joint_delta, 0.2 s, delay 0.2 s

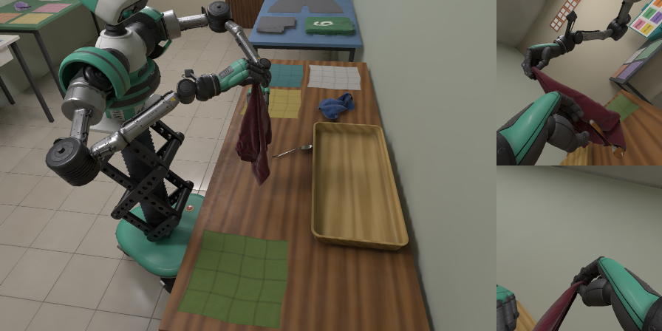R joints 42 73 -28 128 37 -22 47, 533 -167 1222, 71 41 -57, 49 29 82, 0, tips 15 55 118, 24 53 125, 4 55 125, -12 49 122, -27 51 109. L joints 101 31 -114 87 14 33 63, 502 -86 1038, 13 -64 -76, 10 77 -63, 28, tips 15 -25 125, 21 -68 125, 4 -68 125, -12 -69 122, -28 -71 109. Torso joints 295. Base. Camera 652 -1044 1680, -14 74 -66, 99 16 -3

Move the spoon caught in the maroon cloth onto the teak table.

R500501500500501501500500t505520487i495481491m501491495r500501500l500500500 L503479503477496523504501t500500500i500500500m500499501r500500500l500499500 B500500500
